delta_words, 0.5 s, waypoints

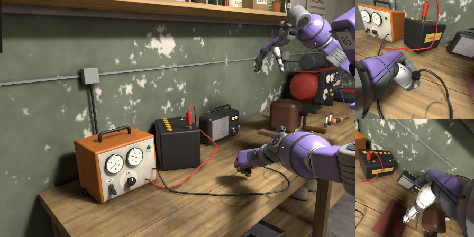R 380 100 1118, 0 100 0, -67 0 74, 96, tips 15 -12 123, 21 106 124, 4 106 125, -13 107 122. L 245 437 907, 16 74 65, 97 0 -24, 16, tips 15 -28 124, 20 -59 126, 3 -61 125, -12 -53 122. Camera 497, -1 26 97, 100 4 0

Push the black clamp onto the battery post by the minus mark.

R right 0 L left 60 up 174 away 79 ccw 7 close 15t502481494i499513495m501507497r500500500
